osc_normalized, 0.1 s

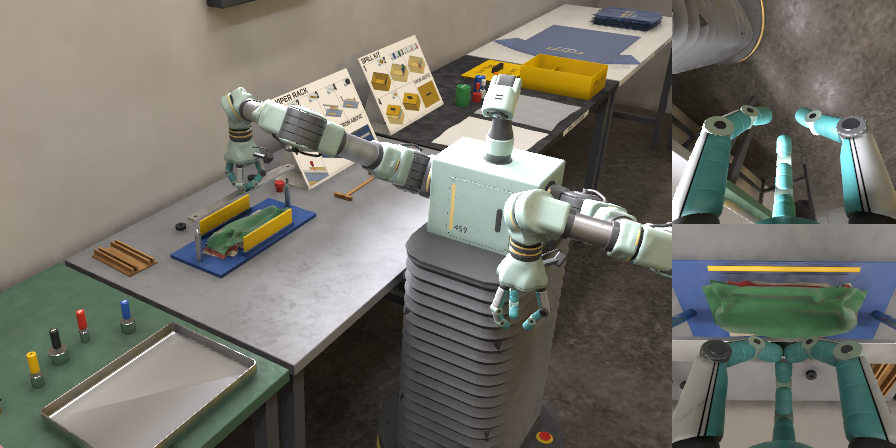R 250 -614 962, 0 0 -100, 87 -49 0, 3, tips 0 -10 131, 8 4 131, -8 4 131. L 405 221 971, 0 0 -100, 0 100 0, 31, tips 0 23 147, 20 -12 147, -21 -12 146. Base. Camera 1580 599 1822, -73 -50 -48, -57 82 0

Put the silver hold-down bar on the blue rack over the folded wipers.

[0.003, -0.003, -0.038, -0.006, -0.006, 0.007, 1.00, 0.000, 0.000, 0.000, 0.000, 0.000, 0.000, 0.000, 0.000, 0.000, 0.000, 0.000, 0.000, 0.000, 0.000, 0.000, 0.55, 0.000, 0.000, 0.000, 0.000, 0.000, 0.000, 0.000, 0.000, 0.000, 0.000, 0.000, 0.000]
